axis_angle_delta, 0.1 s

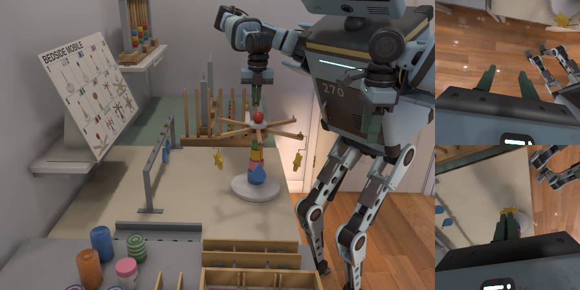R 371 -178 253, 1 0 -100, -80 60 0, 3. L 413 301 316, 0 0 -100, -65 -76 1, 50. Base. Camera 1137 738 653, -49 -75 -43, -83 55 -1

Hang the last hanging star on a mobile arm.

right position: 0.4 0.5 0.0; rotation: -0.17 -0.03 -0.98 0.1; gripper: 0.0
left position: 0.0 0.0 0.0
base: 0.0 0.0 0.0
